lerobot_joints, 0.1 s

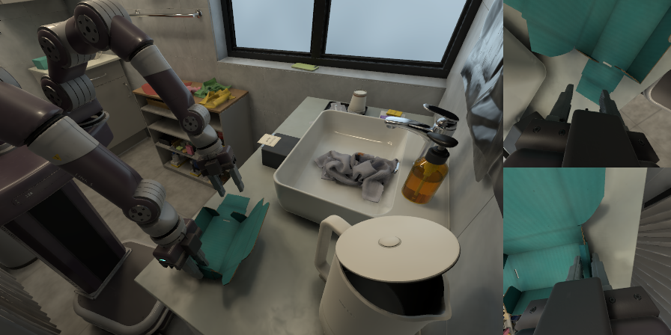R joints -13 59 0 89 -14 17 27, 575 -86 30, 27 -1 -96, -2 -100 1, 20. L joints -4 39 24 84 19 13 -90, 573 139 72, 35 -10 -93, -91 -26 -31, 51. Torso joints 701. Base. Camera 816 -295 559, -28 71 -64, 95 31 -7
{"right_j1.pos": -13.1, "right_j2.pos": 59.3, "right_j3.pos": 0.0, "right_j4.pos": 88.6, "right_j5.pos": -14.2, "right_j6.pos": 17.2, "right_j7.pos": 27.3, "right_grip.pos": 21, "left_j1.pos": -3.8, "left_j2.pos": 38.9, "left_j3.pos": 23.9, "left_j4.pos": 84.1, "left_j5.pos": 19.3, "left_j6.pos": 12.9, "left_j7.pos": -90.3, "left_grip.pos": 54, "t1.pos": 701.0, "forward.pos": 0.0, "left.pos": 0.0, "turn_left.pos": 0.0}

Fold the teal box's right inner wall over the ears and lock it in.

{"right_j1.pos": -13.0, "right_j2.pos": 59.3, "right_j3.pos": 0.0, "right_j4.pos": 88.5, "right_j5.pos": -14.2, "right_j6.pos": 17.2, "right_j7.pos": 27.2, "right_grip.pos": 21, "left_j1.pos": -4.0, "left_j2.pos": 36.6, "left_j3.pos": 31.1, "left_j4.pos": 76.9, "left_j5.pos": 30.4, "left_j6.pos": 16.1, "left_j7.pos": -120.7, "left_grip.pos": 71, "t1.pos": 701.0, "forward.pos": 0.0, "left.pos": 0.1, "turn_left.pos": 0.0}
